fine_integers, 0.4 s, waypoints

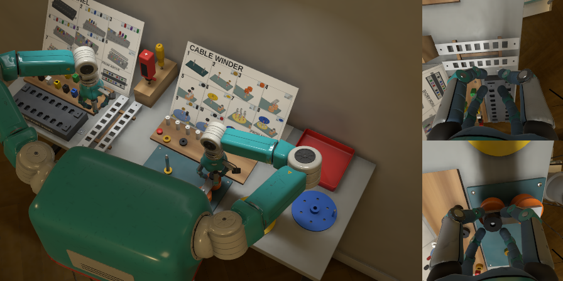R 368 -116 78, -1 -1 -100, -50 87 0, 38, tips 0 -26 123, 25 0 123, 0 26 123, -26 0 123. L 409 325 185, -1 0 -100, -84 -54 1, 28, tips 0 21 123, 21 0 123, 0 -21 123, -21 0 123. Base. Camera -544 -460 1675, 53 21 -82, 37 -93 1
36766,-11585,7755,8077,-30201,63,3815,0,-2556,12298,2545,0,12281,0,2599,12252,-2600,0,12260,40948,32543,18492,27529,-15068,-135,2822,0,2094,12310,2069,0,12288,0,-2068,12289,-2068,0,12289,0,0,0

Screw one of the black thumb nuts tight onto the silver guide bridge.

36748,-11513,7812,21176,-23118,-51,3796,0,-2565,12297,2556,0,12276,0,2524,12242,-2523,0,12250,40947,32558,18487,27528,-15066,-134,2828,0,2021,12328,2103,0,12300,0,-2102,12301,-2102,0,12301,0,-2,2
